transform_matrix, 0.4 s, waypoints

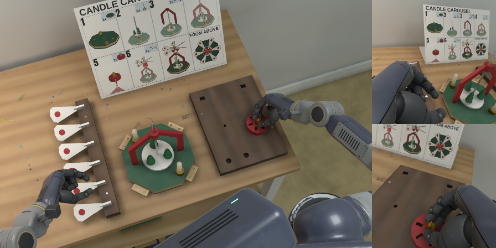R 492 -313 40, 0 48 -88, 100 0 -1, 9, tips 15 35 124, 24 59 125, 6 59 125, -10 40 61, -21 40 55. L 407 202 182, 6 -71 -70, -100 1 -9, 8, tips 15 -31 124, 16 -63 125, 6 -44 75, -10 -40 66, -21 -39 60. Base. Camera -37 88 1307, 42 -14 -90, -32 -95 -1
right matrix: 0.006 1.000 -0.003 0.492 0.876 -0.004 0.482 -0.313 0.482 -0.005 -0.876 0.040; gripper: 0.009; thumb: 0.015 0.035 0.124; index: 0.024 0.059 0.125; middle: 0.006 0.059 0.125; ring: -0.010 0.040 0.061; little: -0.021 0.040 0.055
left matrix: -0.066 -0.996 0.057 0.407 -0.705 0.007 -0.710 0.202 0.706 -0.087 -0.702 0.182; gripper: 0.008; thumb: 0.015 -0.031 0.124; index: 0.016 -0.063 0.125; middle: 0.006 -0.044 0.075; ring: -0.010 -0.040 0.066; little: -0.021 -0.039 0.060
base: 0.000 0.000 0.000

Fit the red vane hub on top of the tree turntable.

right matrix: 0.006 1.000 -0.003 0.492 0.876 -0.004 0.482 -0.313 0.482 -0.005 -0.876 0.063; gripper: 0.000; thumb: 0.016 0.044 0.121; index: 0.023 0.055 0.124; middle: 0.006 0.055 0.124; ring: -0.010 0.041 0.057; little: -0.021 0.041 0.053
left matrix: -0.066 -0.996 0.057 0.407 -0.704 0.007 -0.710 0.202 0.707 -0.087 -0.702 0.182; index: 0.014 -0.063 0.126; ring: -0.010 -0.040 0.065
